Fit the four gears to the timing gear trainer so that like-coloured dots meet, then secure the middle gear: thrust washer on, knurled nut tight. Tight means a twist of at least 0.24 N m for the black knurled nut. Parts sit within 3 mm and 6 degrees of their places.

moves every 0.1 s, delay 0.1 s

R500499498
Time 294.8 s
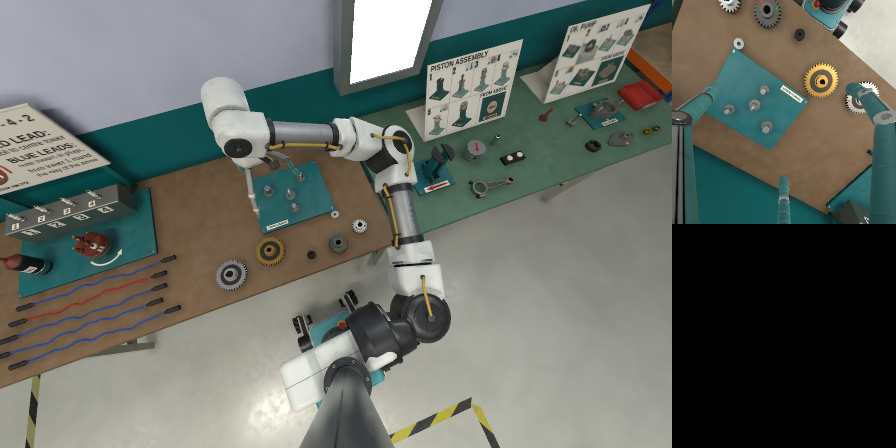C569 R445666343500600500410500457175t500404700i583548700m417548700e528632346

B495500500
B482500500
R500498497 B468500500
B461500501
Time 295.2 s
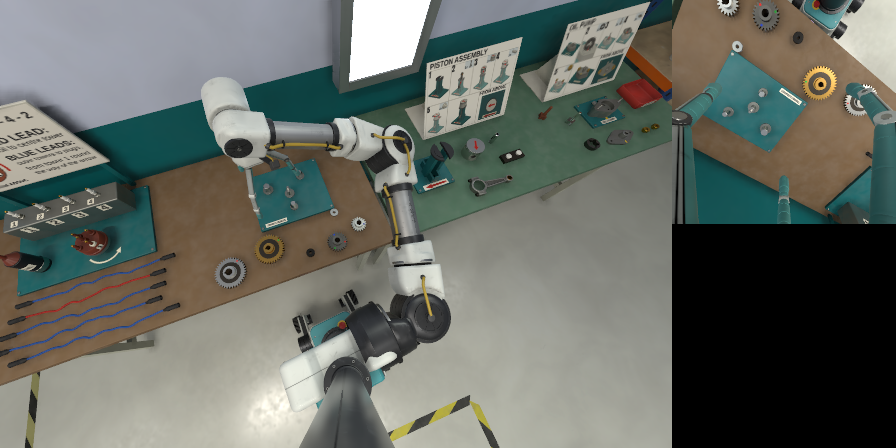C569 R445666342500600499410500457175t500404700i583548700m417548700e528632346

B467500501
B482500500
hold
hold
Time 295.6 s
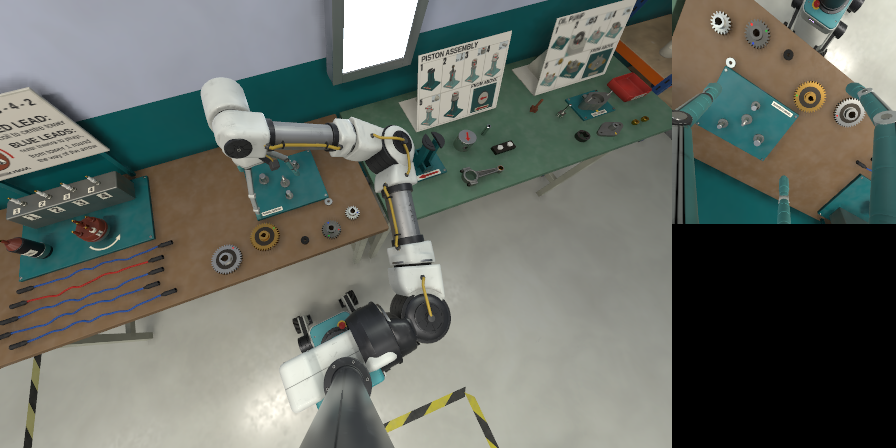C569 R445666343500600500410500457175t500404700i583548700m417548700e527632348

hold
hold
hold
hold
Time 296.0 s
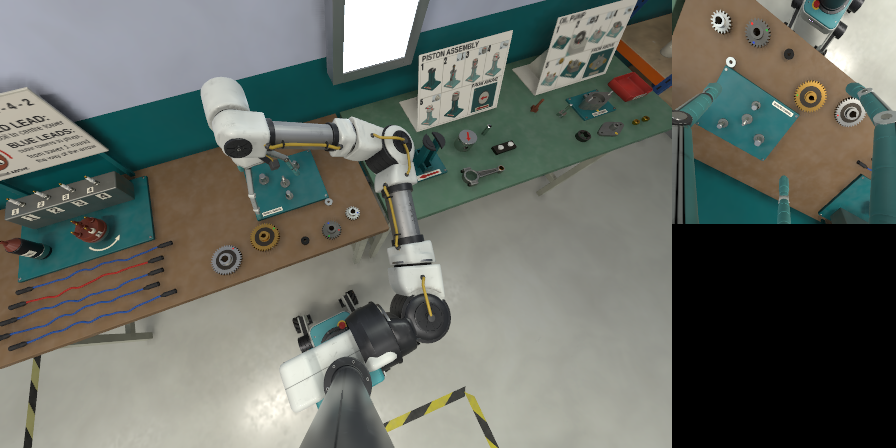C569 R445666343500600500410500457175t500404700i583548700m417548700e527632347

hold
hold
R493502493500498500500t500505500i496498500m504498500e500496499
R485505487500496500500t500510500i491495500m509495500e494487496
R471511477500492500500t500512500i490494500m510494500e486478492
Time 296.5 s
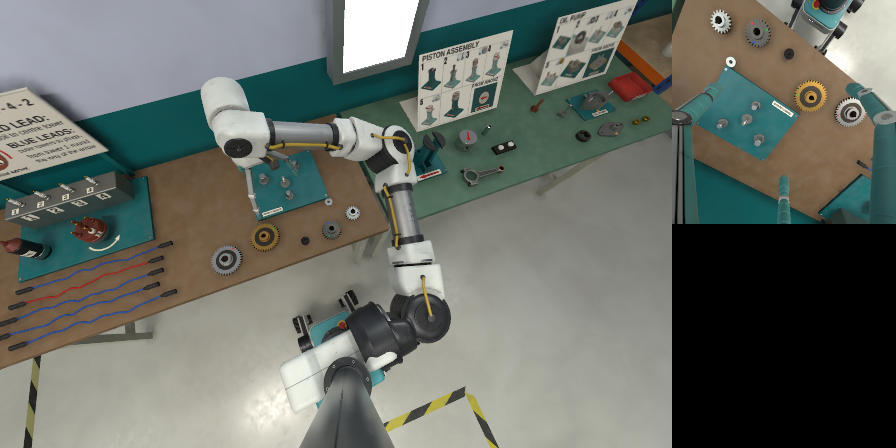C569 R445666343500600500410500457175t500404700i583548700m417548700e527632346

R459516468501488500500t500511500i491495500m509495500e476470487
R450521460500484500500t500511500i491495500m509495500e468466482
R446525458500482500500t500511500i491495500m509495500e460478482
R446530459500481501500t500511500i491495500m509495500
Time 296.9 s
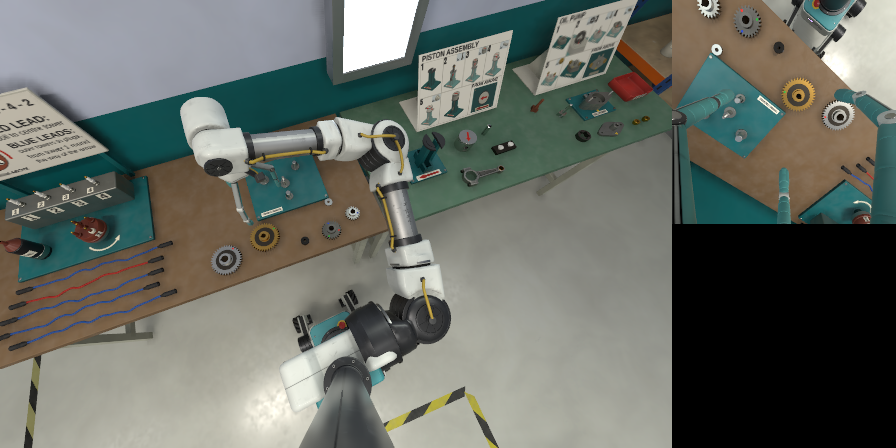C569 R433671334501600500415500447144t500422700i568539700m432539700e520623343

R448535461500480501500t500511500i490494500m509494500
R453542463500480501500t500511500i490494500m510494500
R457548466500480501500t500511500i490494500m510494500
R462555469500480501500t500511500i490494500m510495500e465530492
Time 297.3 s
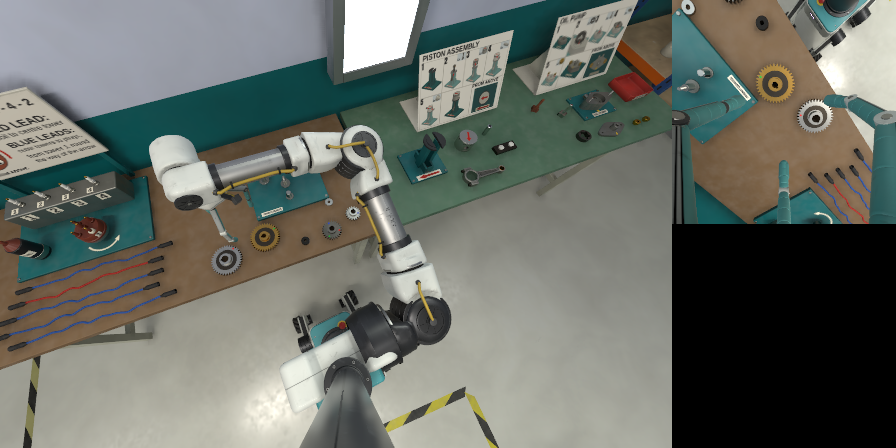C569 R417682321501600500429500429114t500437700i555532700m444532700e505624338

R466558472500480501500t500511500i490494500m510495500
R469560475501480501500t500512500i490494500m510494500
R471559476501480501500t500512500i490494500m510494500
R472554478500481501500t500512500i490494500m510494500
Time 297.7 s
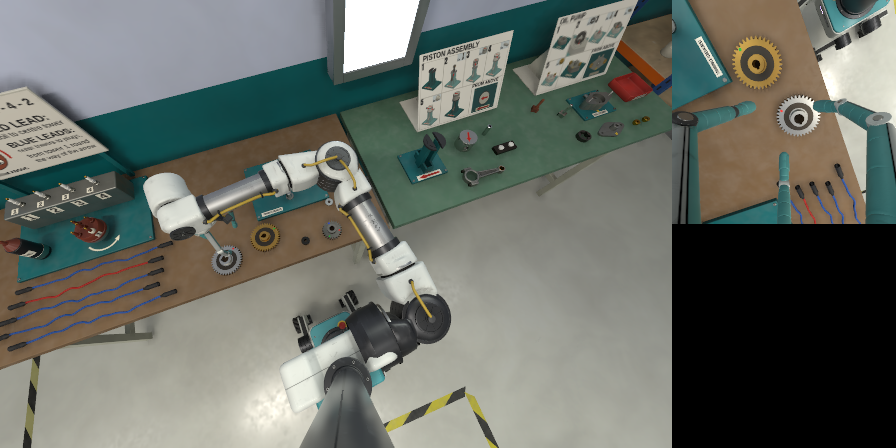C569 R405700312501600500447500415084t500453700i542524700m457525700e494634335

R475547480500483501500t500505500i495498500m504497500
R479537483500487501500t500503500i495498500m505497500e479530489
R484528486501491501500t500504499i496498499m504498499
R490517491t500510498i488493498m512493498
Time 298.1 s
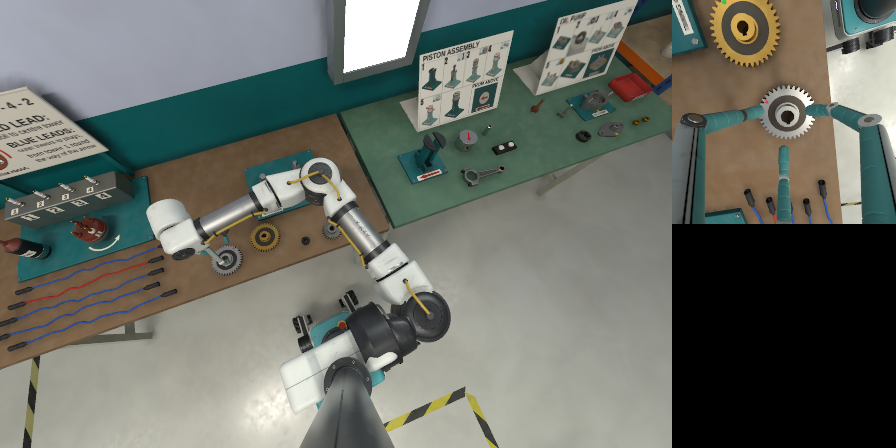C569 R397717306500600500465500406063t500463700i533520700m466519700e485644331

R495508495t500502500i498498500m503499500
R499502498500499500500t500496501i503501501m498501501
hold
hold
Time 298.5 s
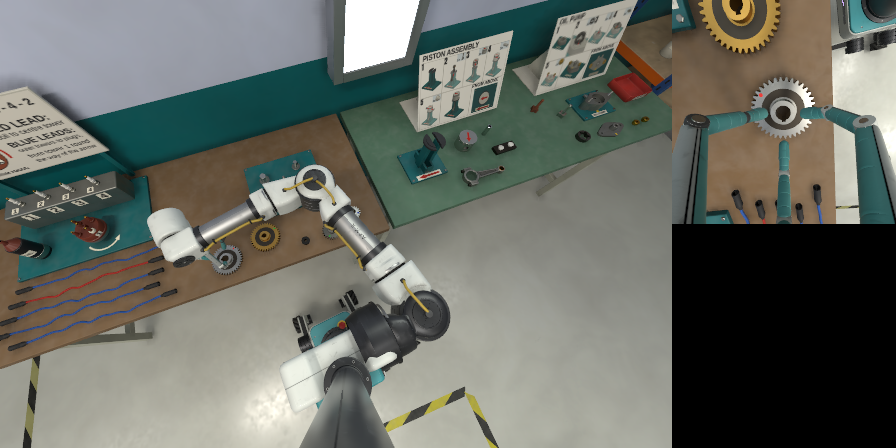C569 R394722304500600500469500405053t500467699i528516699m472516699e483648330

hold
R501506500
R501513500
R501521500
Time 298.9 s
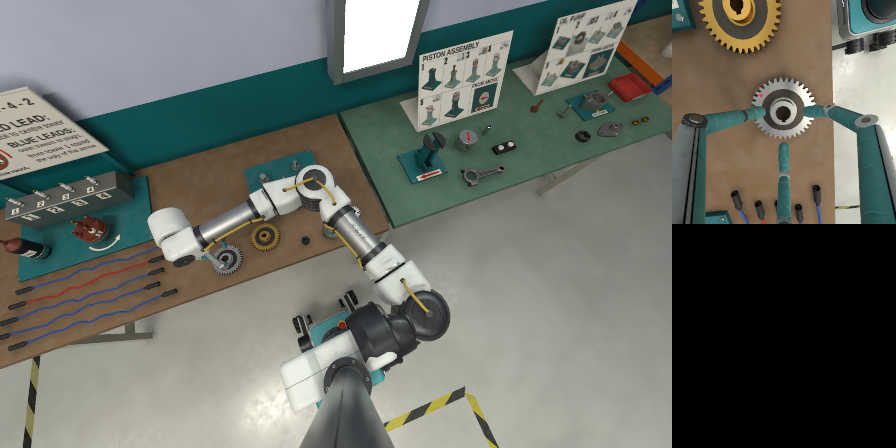C569 R394722304500600500469500405057t500465700i530517700m470517700e483648330

R501523500
R500523499
R500520499
R500513499
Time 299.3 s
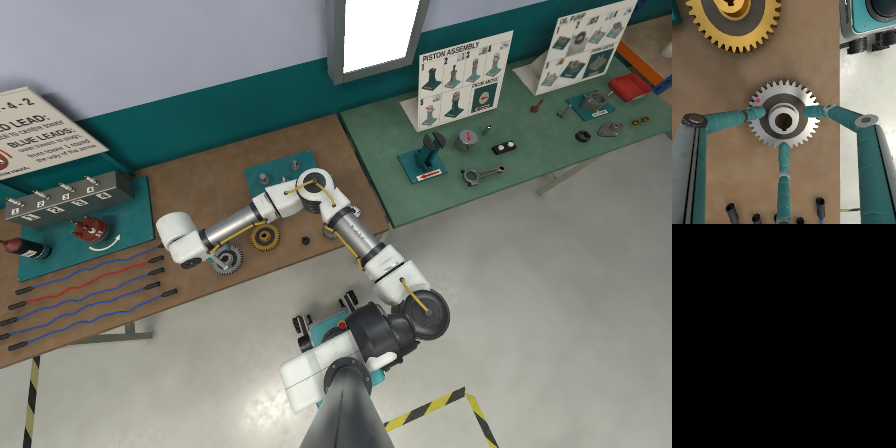C569 R395730304500600500469500405057t500465700i530517700m470517700e483653330

R500507499
hold
Rt500503500i497499500m503499500
Rt500509500i492496500m508496500
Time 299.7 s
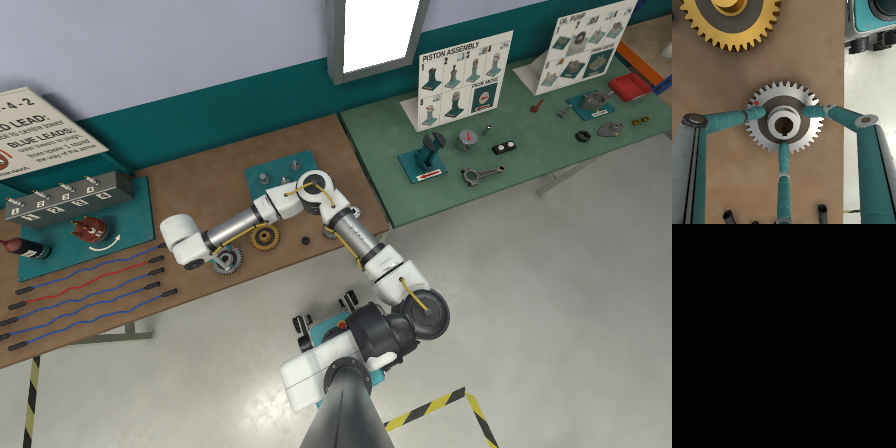C569 R395733305500600500469500405057t500465700i530517700m470517700e483655330

Rt500512500i489494500m511494500
Rt500507499i491494498m509494498
Rt500501500i499499500m500499500
Rt500511497i486492496m514492496
Rt500522493i473484490m528485490
Rt500530489i464479483m537479483
Rt500528490i465479484m536480484
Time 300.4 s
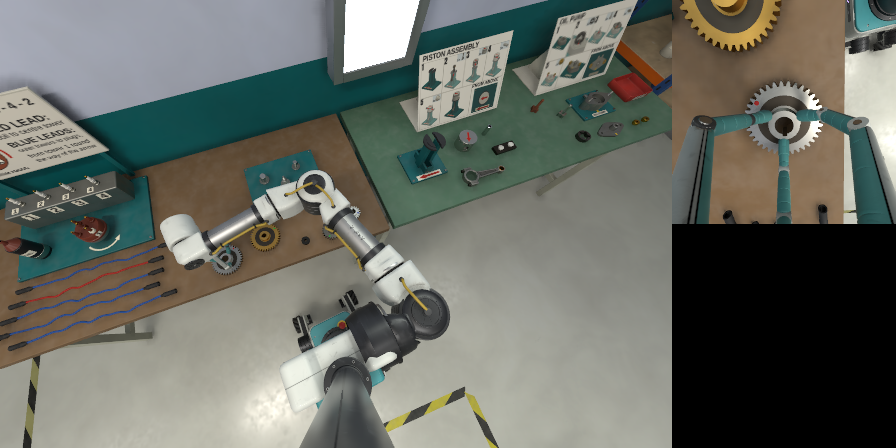C569 R395733305500600500469500405035t500477699i520513699m479512699e483655330

Rt500527491i466479485
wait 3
R500498498
R499497497
hold
Rt500526491i467478485m536482485
R500497498
hold
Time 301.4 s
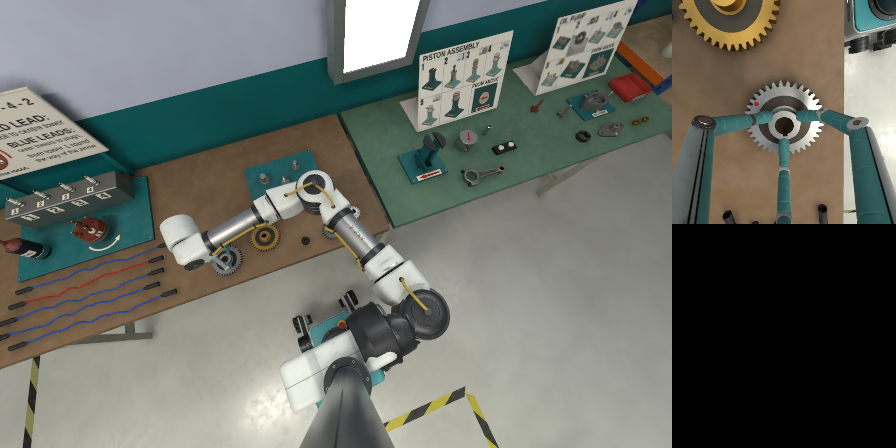C569 R395733304500600500469500405035t500477699i521513699m479512699e483655330

hold
R500488499
R501479500500501500500
R502469504500505500500e503482502
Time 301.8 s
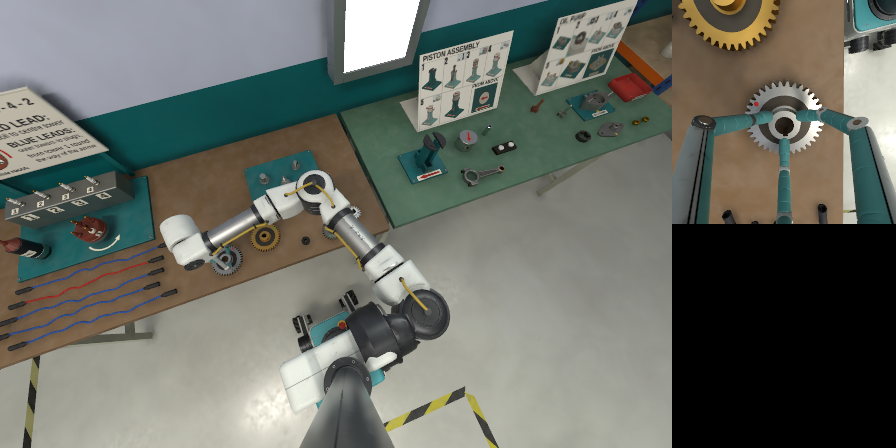C569 R395733304500600500469500405035t500477698i521512699m480513699e483655330

R505464512500510500500i464482484m532479485
R510467529500517500500t500525492i464483485m530479486
R515474547500523500500
R520483561500528500500t500524492i466483485m530480486
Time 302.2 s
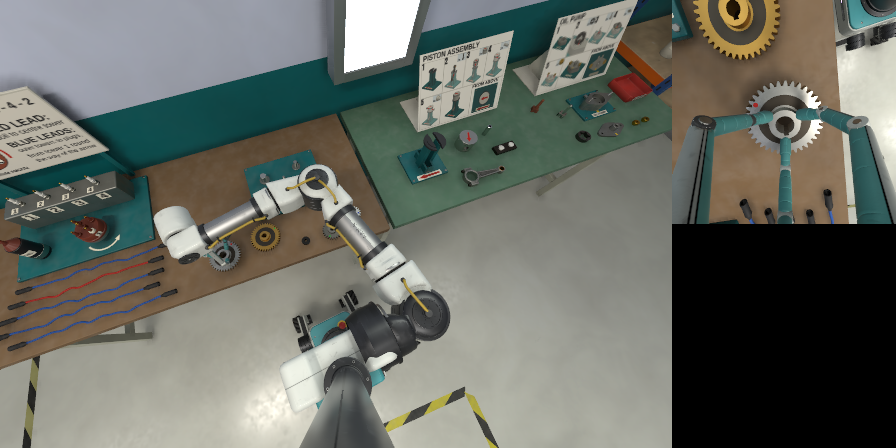C569 R396724308500600500461500408035t500477699i522512700m481513699e486649331

R523487567500530500500
R524489568501531500500t500523492e527495516
R524488569501531500500e526495514
R523489569501531499500e521495510
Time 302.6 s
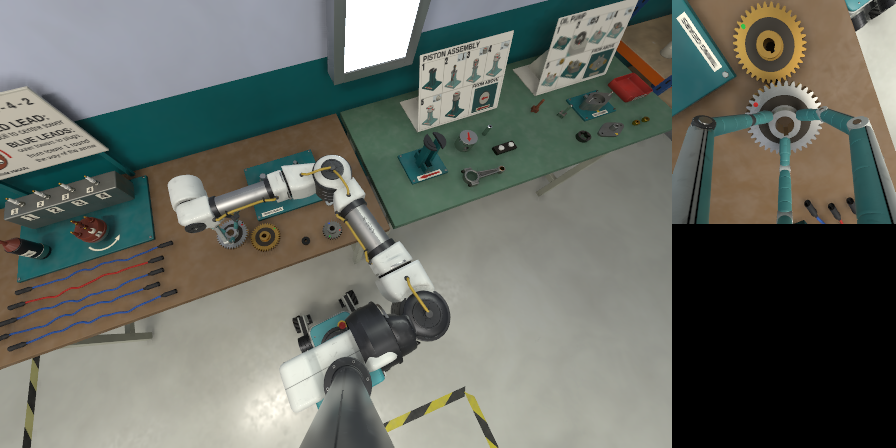C569 R403720328500600499433499426035t500477698i522512700m480513699e495648337

R523489569500531499500t500524492i465482485m531479486e518497508
R523489569500531500500e514497507
R523489569501531500500e511497505
R523490569501531500500e506498503
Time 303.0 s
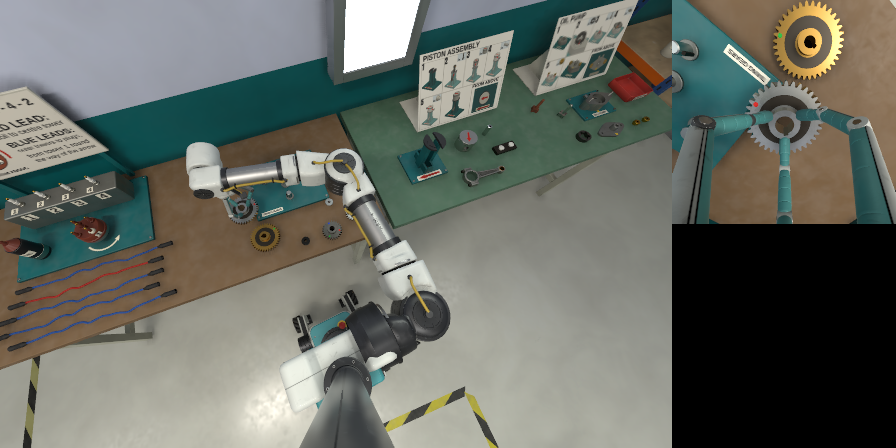C569 R410718351500600499412500453035t500477699i522512700m480513699e502646340

R523491568501531500500e500498501
R522493565501529500500e496499498
R520495560501526500500i465483485m530480486e489502496
R515498544501520500500e488503495
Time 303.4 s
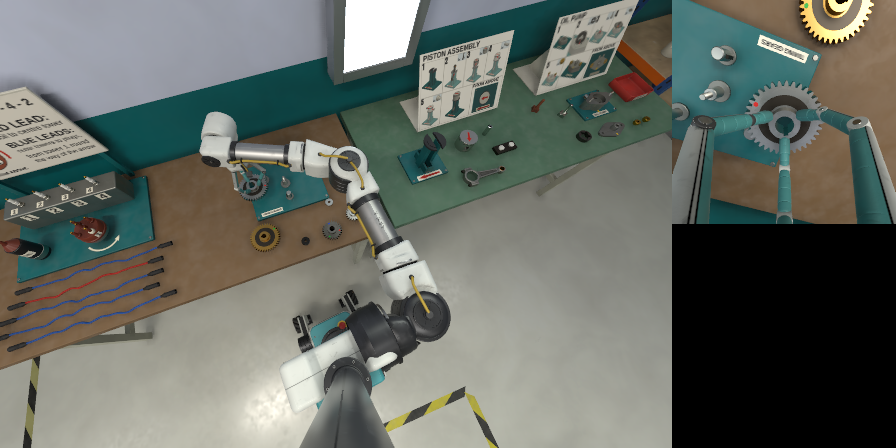C569 R416716371500600499402500482035t500477699i521512700m480513699e504646341

R510502527501514500500e490505496
R504501512501508500500e494503496
R502499503e495502498
Ri467482485m532481485e495501498
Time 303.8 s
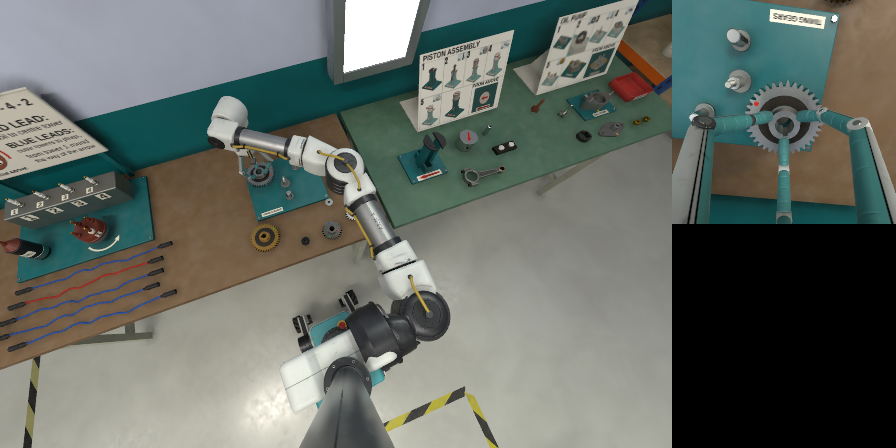C569 R421717386500600499400500506035t500477699i520513700m479512699e502647340

hold
hold
hold
hold
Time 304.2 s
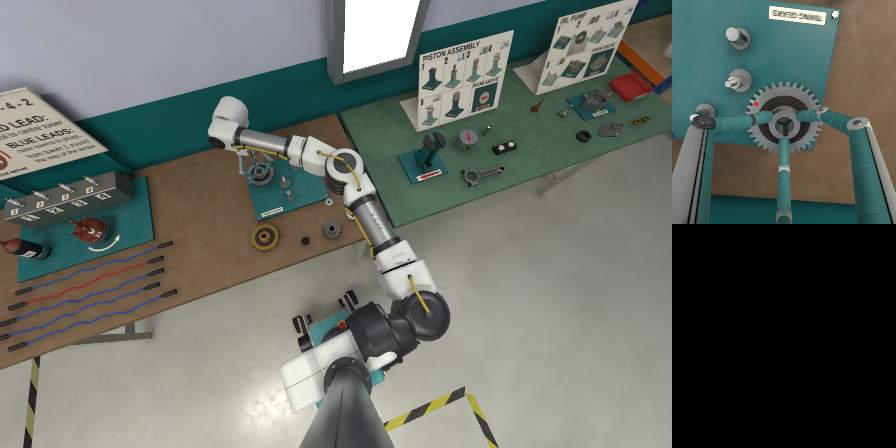C569 R421718387500600500400500507035t500477698i521513700m479512699e501647340

hold
R500495497
hold
hold
Ri466481484m533481485
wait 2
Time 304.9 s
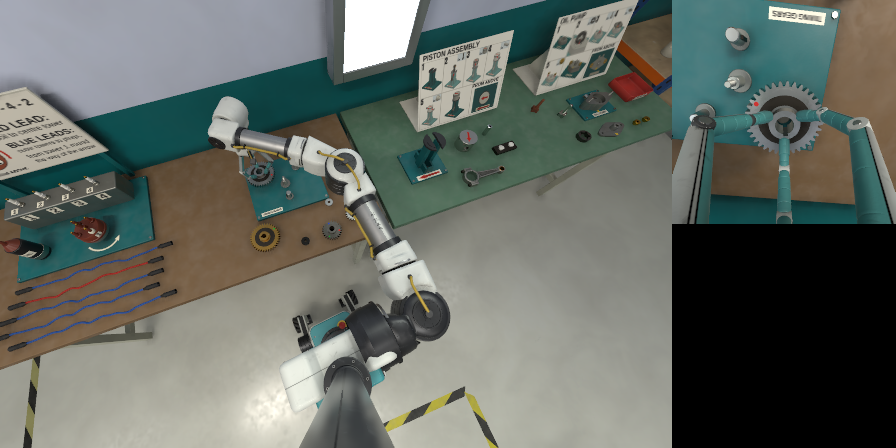C569 R421718387500600500400500507035t500477699i521513699m479512699e502647340

R502498498500501501500
R503500498500502502500
R504503499
R502504499
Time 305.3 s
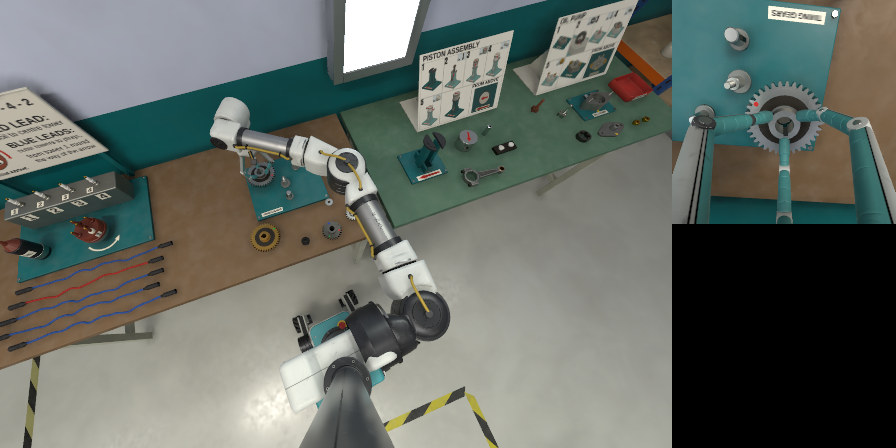C569 R422719387499600500400499508035t500477699i521513699m479513699e503647340

R501506499501501501500
R500507498
R501509497
R501509498500500500500
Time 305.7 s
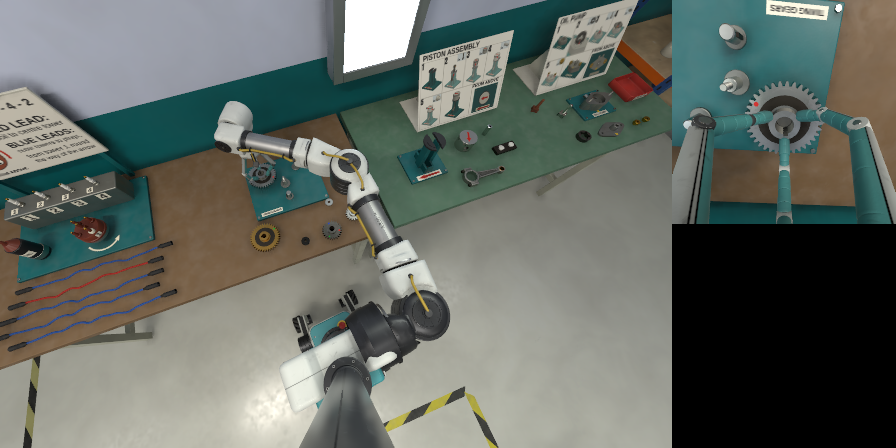C569 R422722387498600500400498509035t500477699i521513699m479513699e504649341

R500509497
R500509498
R500505498
hold
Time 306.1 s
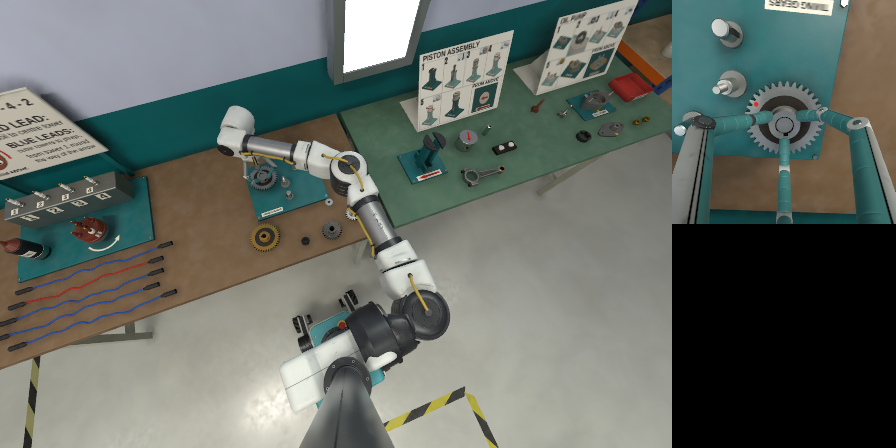C569 R422727387498600500400498509035t500477698i521513699m479513699e505652341

hold
hold
R500499498t500512497i482490494m518490494
Rt500499500i500500501m500500501
Ri501501500m499500500
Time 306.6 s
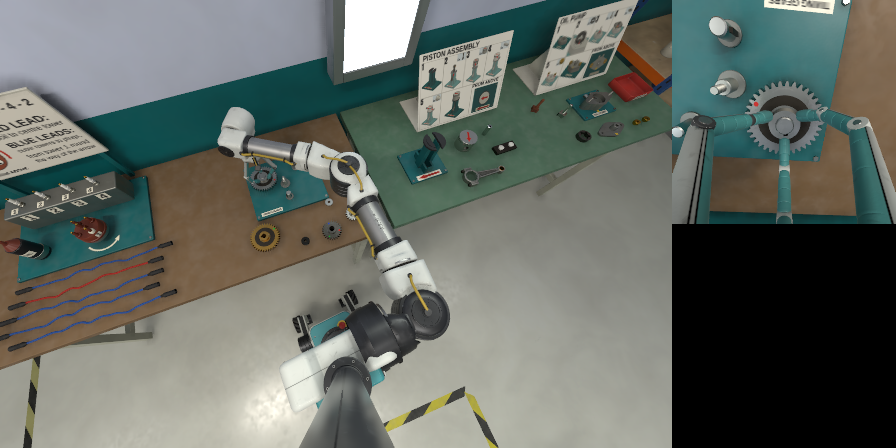C569 R422727387498600500400498509036t500476699i521513700m479513700e504653341

Rt500499500m499501500
Rt500499500i501501499m499501499
Rt500498500i502501500m498501500
Rt500497500i502501500m498501500
Rt500498500i502501500m498501500
hold
Rt500499501
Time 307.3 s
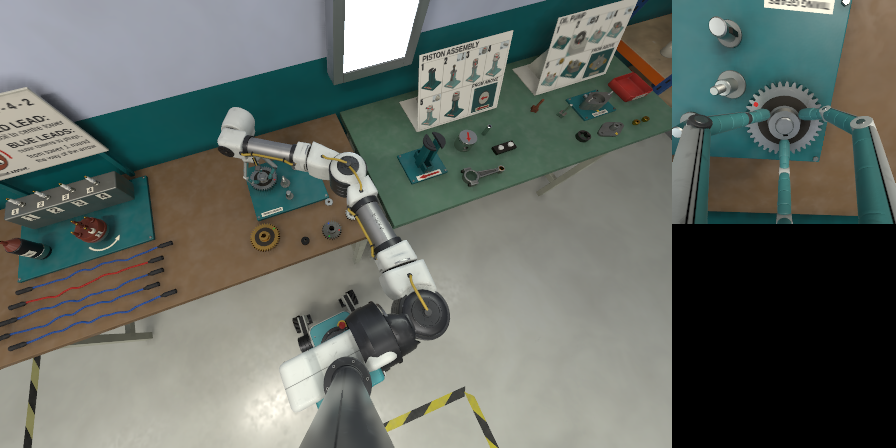C569 R421727388498600500400498509044t500472699i525515700m475515700e504653342

R500493498t500494501i505502500m495502500
R500484498t500494500e498490499
R500472496t500495500i504502500m496502500
R501463493
R502465480500497500500t500504499i495497499m505497499
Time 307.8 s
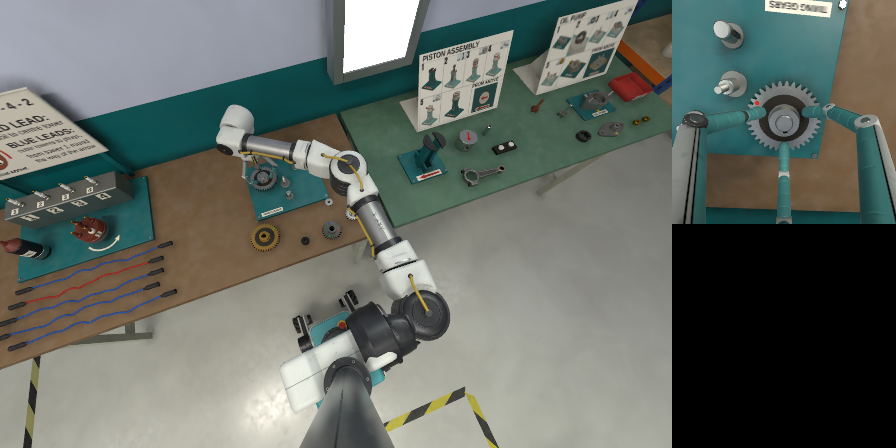C569 R422724387498600500400498509056t500465700i530517700m470517700e504650342

R504475461500492500500t500511498i487493497m513492497
R505488442500485499500t500502500i497498500m503498500e528493509
R507495430500478499500i504502501m496502501e529495509
R507498423500473499500e525496507
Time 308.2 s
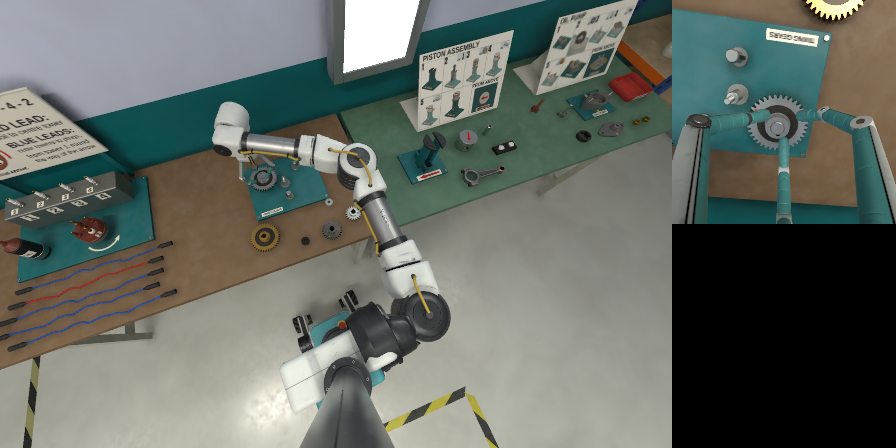C569 R423715378498600500400498502039t500472698i522513698m478512698e511645344

R508500420500470499500e520500506
R508501419500470499500m499501500e514501504
R507501419499469499500e508501502
R507504424499470499500e501501500
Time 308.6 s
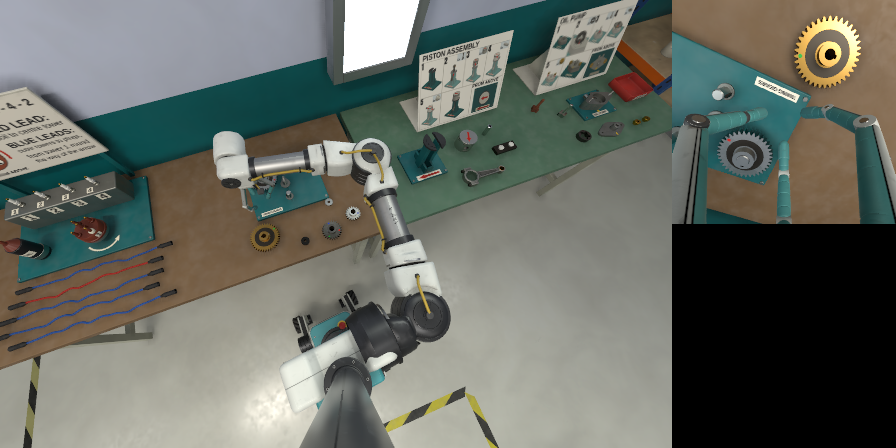C569 R425715353498600501404499470051t500468699i528516699m472516699e518644346

R506511431499470499500
R505519446499473499500
R503525466499478499500
R501522483499485499500
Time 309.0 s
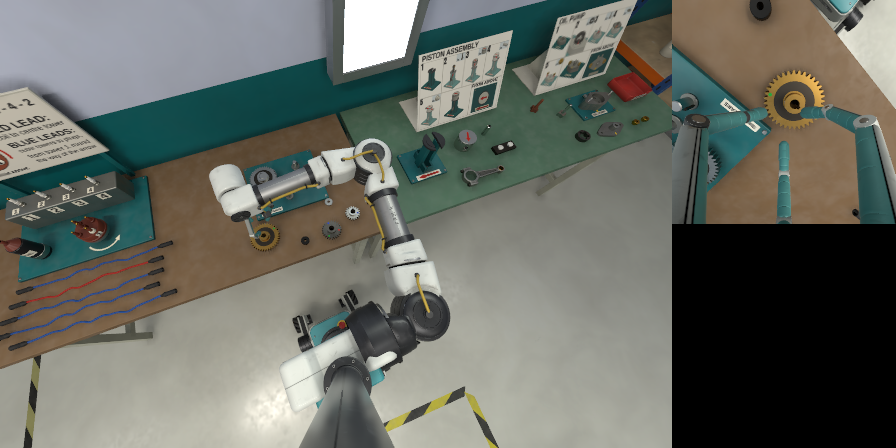C569 R427719331499600501420500440051t500468699i528516699m472516699e518646347

R500514493
hold
hold
hold
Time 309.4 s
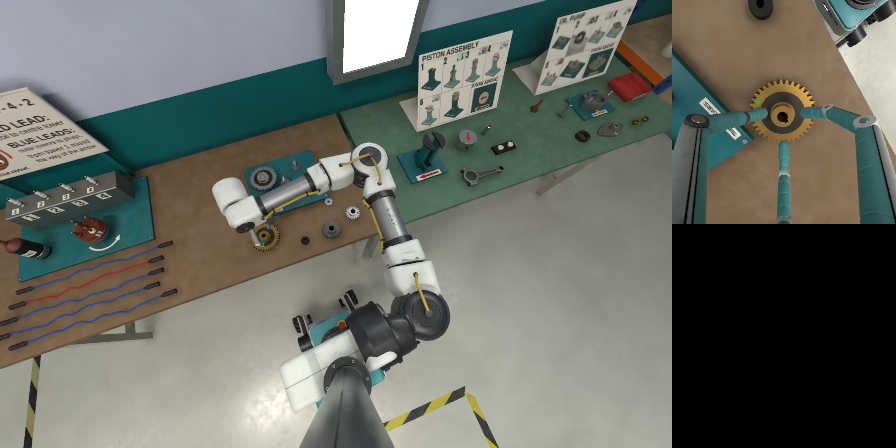C569 R428724326500600500428500430051t500468699i528516699m472516699e517649347

hold
hold
R500499500
R499499500
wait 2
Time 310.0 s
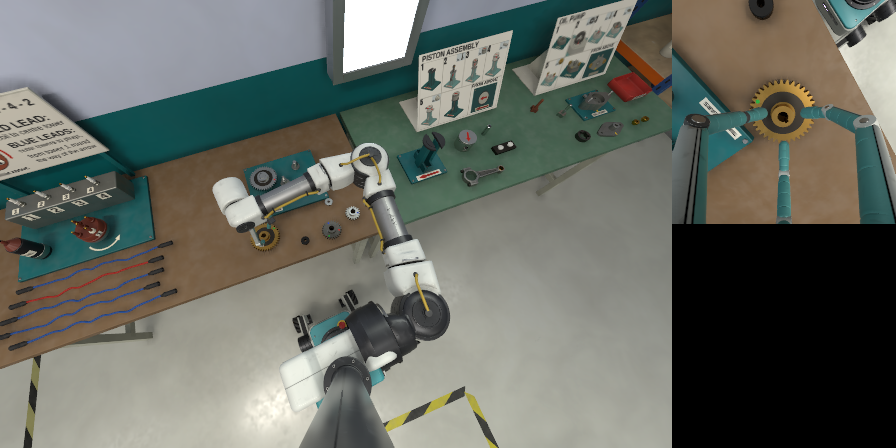C569 R427724327500600499428499430051t500468699i528516699m472516699e517649347

hold
R500508500501500500500
R500517500
R500524500
R500524499
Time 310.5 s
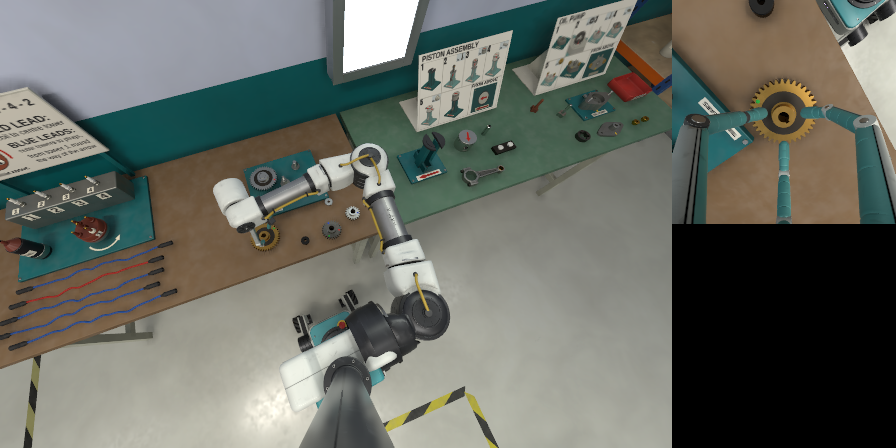C569 R427727327500600500428500430051t500468699i528516699m472516699e517650347

R500517499
hold
hold
Rt500502500i498499500m502499500
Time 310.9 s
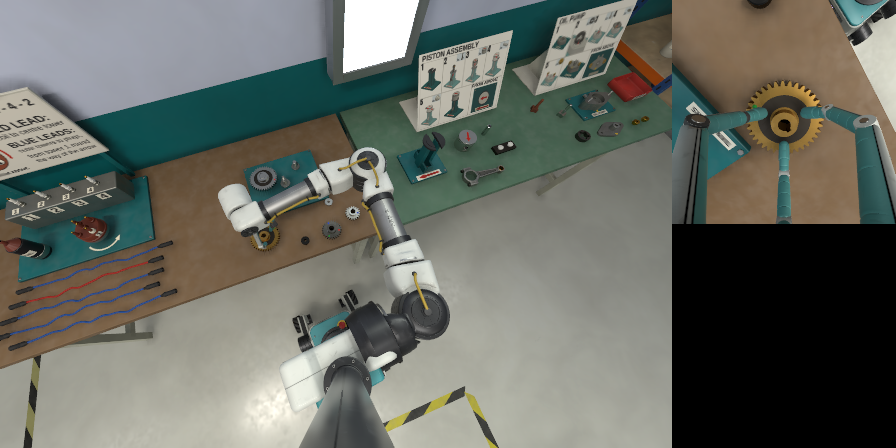C569 R427733327500600500428500430051t500468699i528516699m472516699e517654347

Rt500508500i493496500m507496500
Rt500512500i490494500m510494500
Rt500501500i499499500m502499500
Rt500508498i489494497m511494497
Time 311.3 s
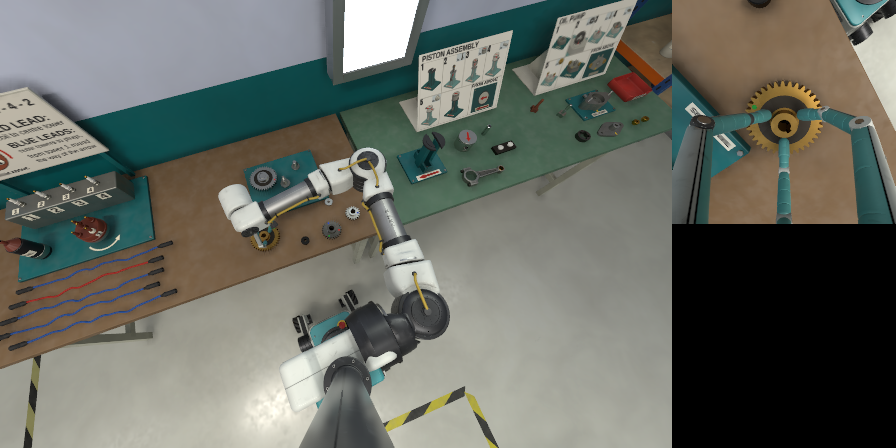C569 R427733327500600500428500430035t500476699i521512699m479512699e517654347

Rt500519494i476487491m523486491
Rt500528489i465480484m535480484
Rt500527490i465480484m535480484
Ri466479484
Rt500525491m535480484
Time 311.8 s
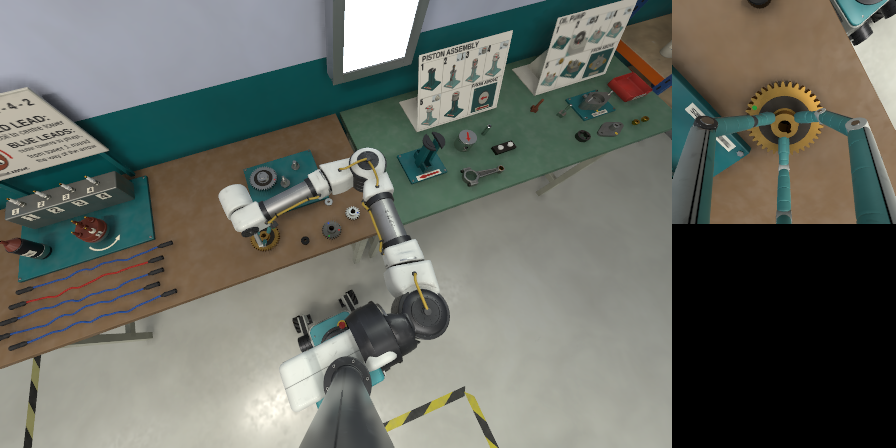C569 R427733327500600500428500431028t500480698i518511699m481511699e517654347

hold
Rm535481484
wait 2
R499489499501501500500
R499478500501503500500
R501467507501511500500e504480501
R505459517500521500500
R511459534500536500500
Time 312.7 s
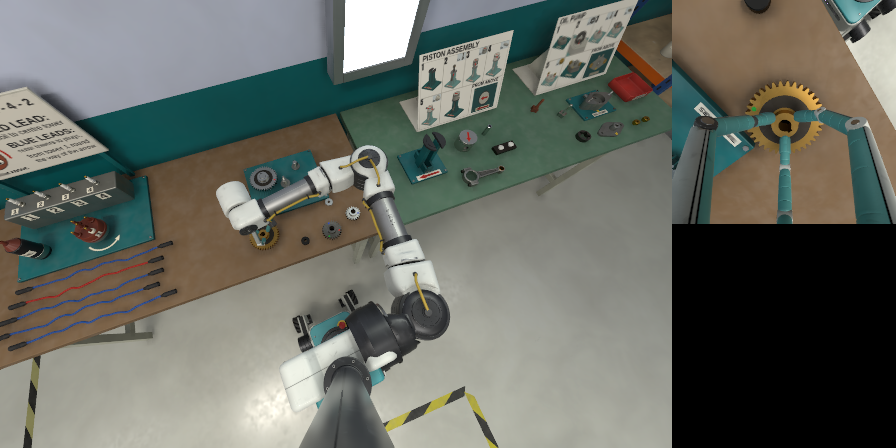C569 R428728328500600501424500435028t500481698i519510699m483512699e518652346

R516465548500549500500
R519471558500558500500i464481483m533479484e525487504
R521475561500563500500e522488503
R521476562500565500500e519488502
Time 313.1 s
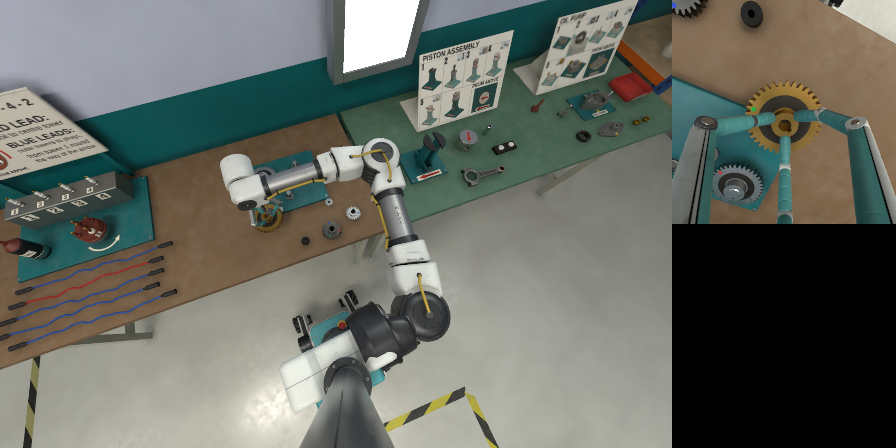C569 R433718343500600500401500484028t500480698i519510699m483512699e524646347

R521477562500566500500e516488501
R521482563501566499500e512490500
R521486564501566499500e508494500
R521490565501566500500e505496500
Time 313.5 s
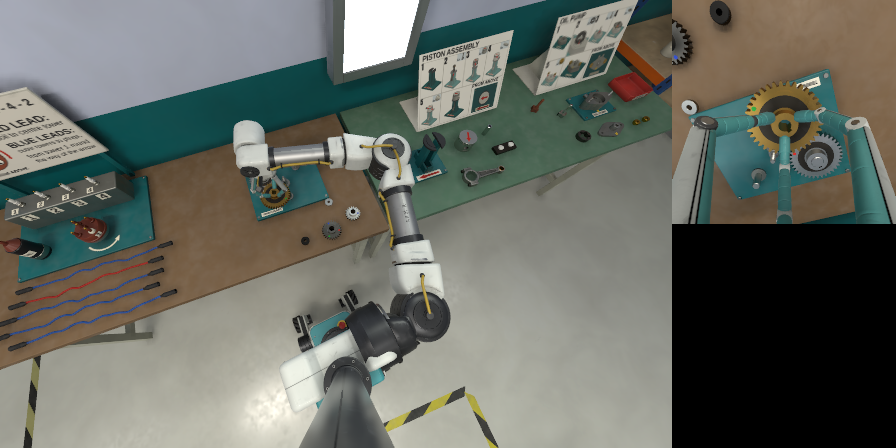C569 R440713364501600499417501555028t500480698i519511699m482511699e530642348

R521493564501566500500e501499500
R521494564501566500500e497500499
R521496563501565500500e490501499
R519499559501561500500e487503498
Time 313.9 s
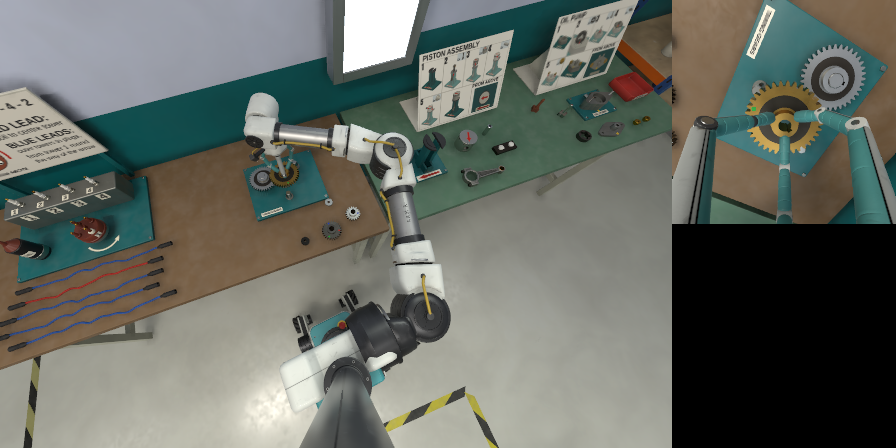C569 R446712383501600499468501595028t500480698i519511699m482511699e531641348

R517503551501556500500e483505498
R513511536501543500500t500524492i463481483e486509499
R508516521501530500500e489511500
R504512508501516499500e494510499
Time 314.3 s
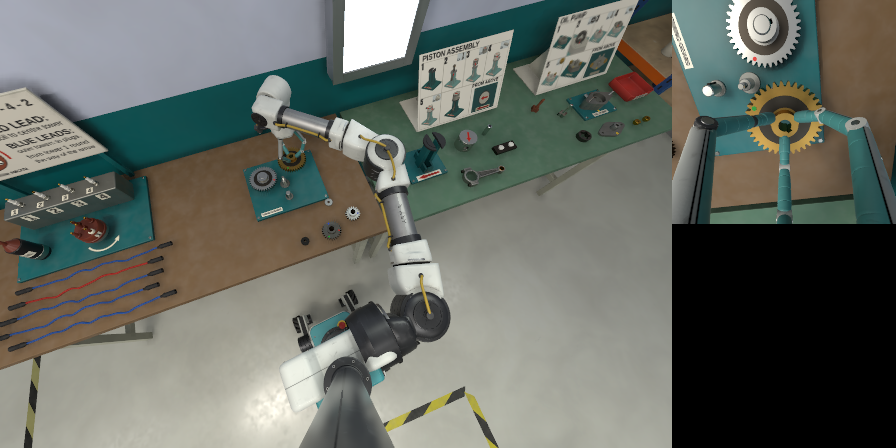C569 R452715402500600498536502593028t500480698i518511699m482511699e526643347

R502504502e496506499
R500497499502502500500e496503501
R500495498501501500500e496501500
Re497500499
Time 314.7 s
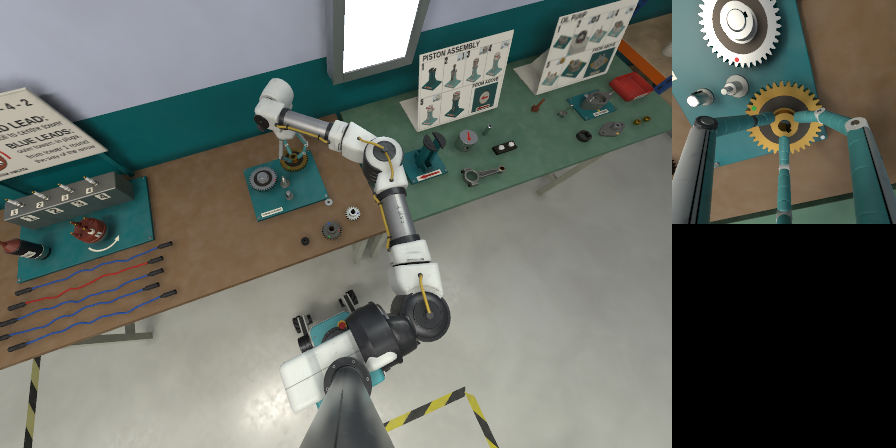C569 R453718404500600499545501589028t500480698i518511699m482511699e526645347

R500495498
hold
hold
R500497496502501500500
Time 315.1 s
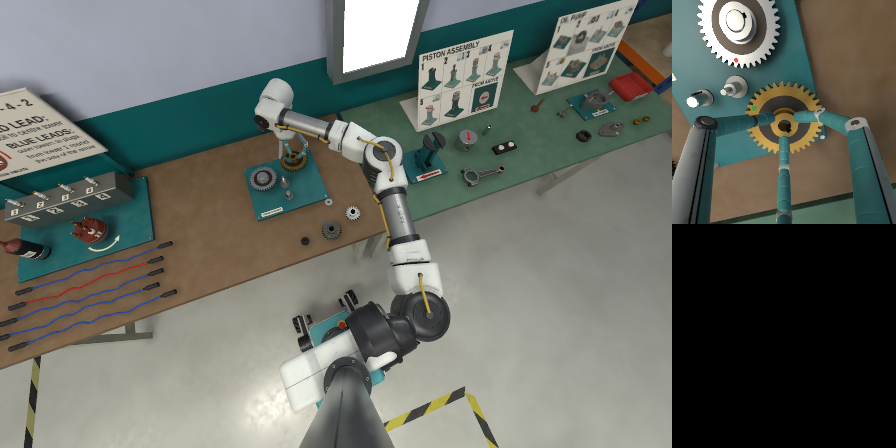C569 R452718404500600499546501589028t500480698i518511699m482511699e526645347

R500499494503503500500
R500501494
R500503495
R499505497
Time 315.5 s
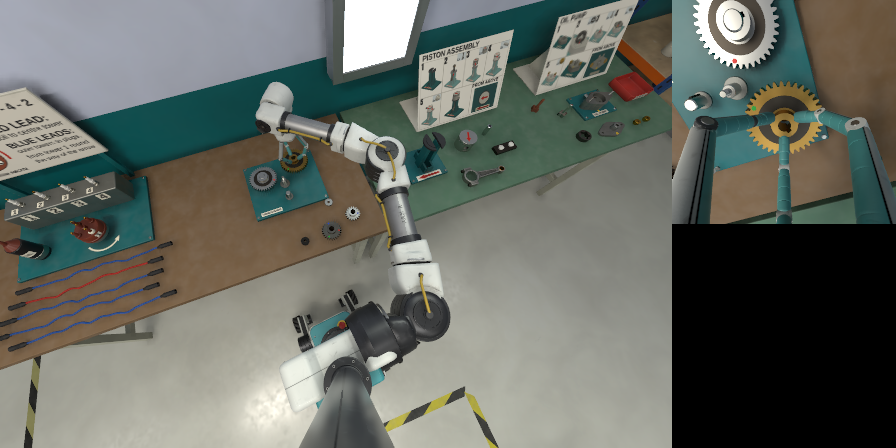C569 R453720403500600502548499588028t500480698i518511699m482511699e527645347

R499507498
R500509497
R500509497
R500509497
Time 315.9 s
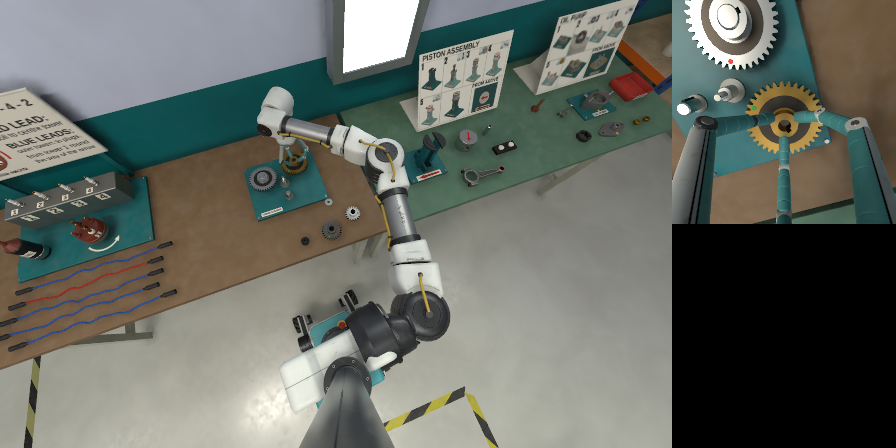C569 R452724403500600502548498588028t500480698i518511699m482511699e528647347

R500508497
R500505497
hold
hold
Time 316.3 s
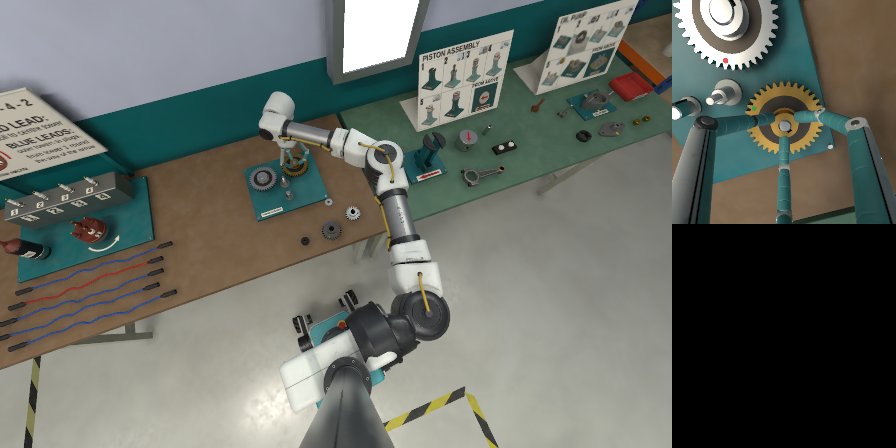C569 R452728403500600502548498588028t500480698i518511699m482511699e528649348

R500500498t500518494i472485488m527484488
Rt500506498i490495497m509495497
Rt500499500i501500500m499500500
Rt500499500i501501500m499500500
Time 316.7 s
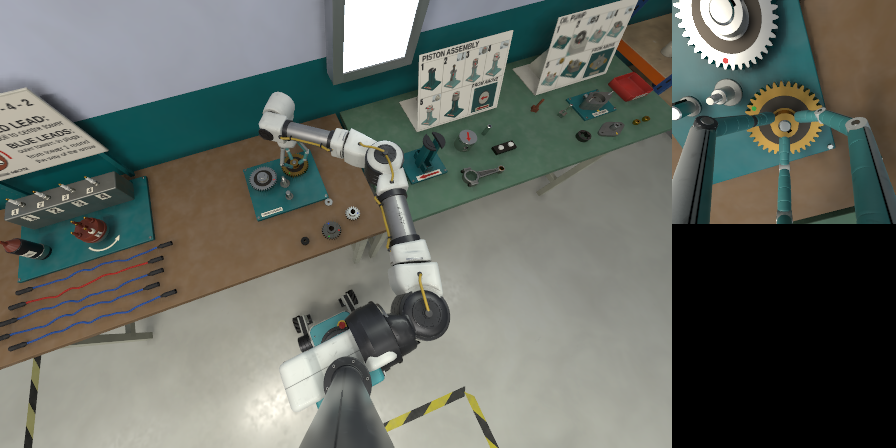C569 R452728404500600502548498588030t500480698i519511699m481512699e527650348

Rt500498500i501501500m499500500
R500499498t500498500i501501500m499501500
Rm499501500
hold
R500497498t500498500i502501500m498501500
R500490498t500493501i506503500m494503500e497494500
R500481498t500493501m494503500
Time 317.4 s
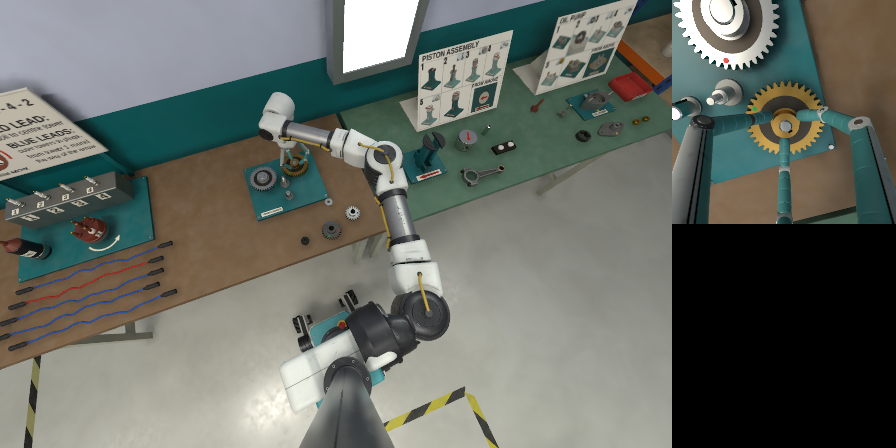C569 R452728404500600502548498588037t500476698i522513699m479514699e527650348

R501468497t500495501
R505462494t500500501i499499500m500499500
R516467485t500501500i499499500
R529479473e542489503
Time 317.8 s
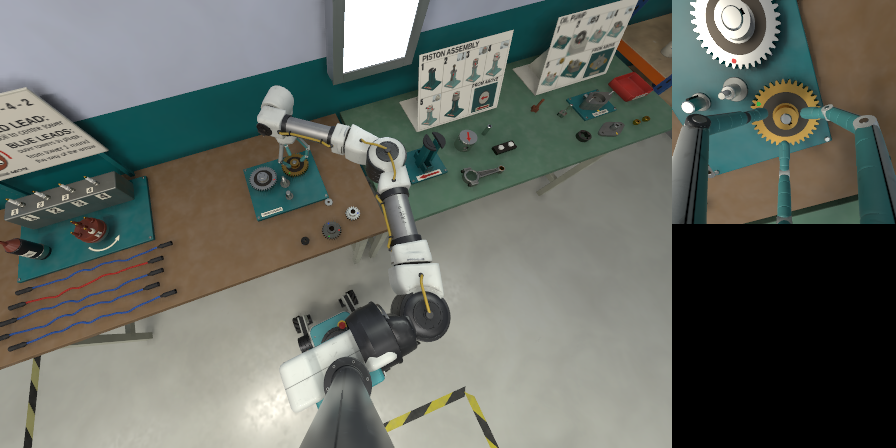C569 R453720403500600502548498588049t500469700i527516699m473516699e529645348

R542490462500501500500e560492502
R550496455e570494498
R554499451499502500500e571497494
R555500449
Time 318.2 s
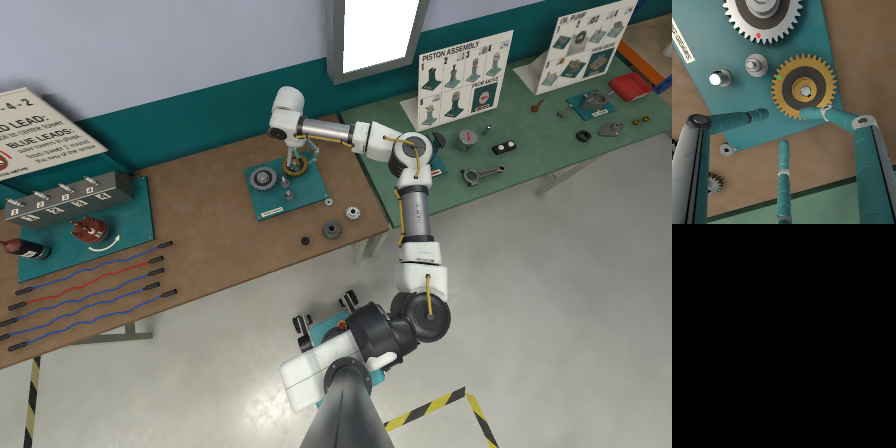C569 R462715395500600503548498587047t500470699i526515699m474515699e546641349

R555500448498502500500
R554500448
R554499449498502500500
R555499449e560502476
